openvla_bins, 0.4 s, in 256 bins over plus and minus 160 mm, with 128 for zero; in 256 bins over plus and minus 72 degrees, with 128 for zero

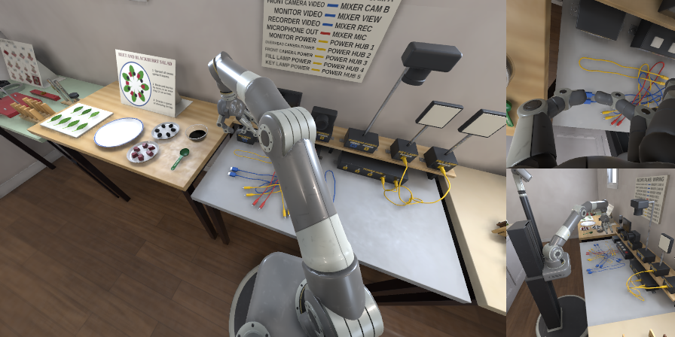R -82 -169 823, 8 64 76, 98 9 -17, 12, tips 0 -19 158, 30 125 157, 0 17 160, -30 122 159. Base. Head 16 52. Camera 700, 0 -62 -79

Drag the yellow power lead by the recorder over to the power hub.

112 149 183 129 137 135 21 128 128 128 128 128 128 128 128 128 128 128 128 128 128 128 128 128
